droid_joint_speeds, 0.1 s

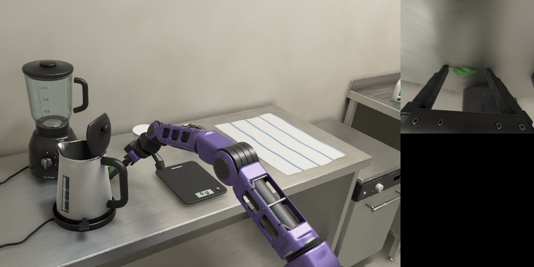R joints 40 60 -2 49 32 40 -50, 678 -474 15, 63 -13 -77, 18 98 -1, 76. Torso joints 46. Camera 233 647 775, 14 -88 -45, -98 -20 9

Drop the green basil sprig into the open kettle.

[-0.02, -0.09, 0.01, 0.09, -0.11, 0.26, -0.11, 0.05, 0.000]
